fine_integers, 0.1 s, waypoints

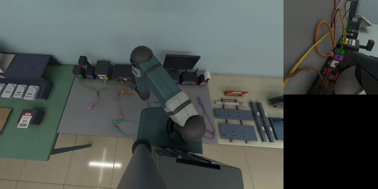R 437 315 42, 82 0 -57, -1 100 0, 15, tips 15 25 124, 15 69 125, 7 43 73. Base. Head 9 69. Camera -5 182 903, 36 5 -93, 15 -99 0
43697,31511,4185,-78,21800,-2,1526,1467,2547,12395,1516,6857,12531,663,4289,7310,0,0,0,1490,12001

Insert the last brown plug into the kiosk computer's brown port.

42906,31471,4700,-117,21768,7,1604,1488,2558,12397,1503,6817,12529,662,4305,7452,0,0,0,1493,12001
